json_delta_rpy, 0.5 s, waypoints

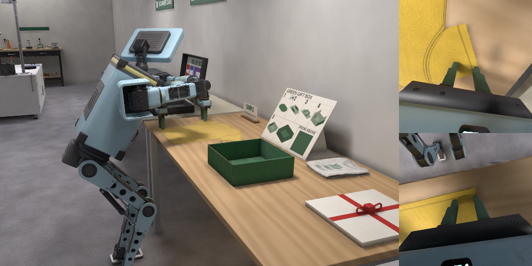R 262 129 822, 0 0 -100, -4 100 0, 36. L 563 233 823, 0 0 -100, -6 100 0, 36. Base. Camera -217 -2031 1404, 30 91 -27, 95 -32 -1

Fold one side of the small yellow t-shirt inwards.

{"right": {"position": {"x": -0.1, "y": 0.0, "z": -5.3}, "grip": 0.32}, "left": {"position": {"x": -0.3, "y": -0.1, "z": -6.2}}, "base": {"forward": 0.0, "left": -0.2, "turn_left": 0.0}}
